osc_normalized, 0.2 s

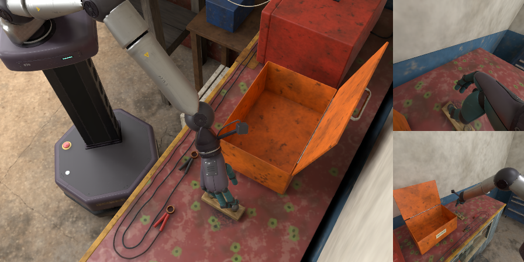R 623 482 146, 13 39 -91, 95 -32 0, 42, tips 15 18 124, 24 75 125, 6 75 125, -10 40 67, -22 39 60. Camera 1017 353 1137, -52 6 -85, 20 98 -5

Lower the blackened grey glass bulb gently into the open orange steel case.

[0.002, -0.003, -0.101, 0.000, 0.000, 0.000, 0.12, 0.000, 0.000, 0.000, 0.000, 0.000, 0.000, 0.000, 0.000, 0.000, 0.000, 0.000, 0.000, 0.000, 0.000, 0.000]
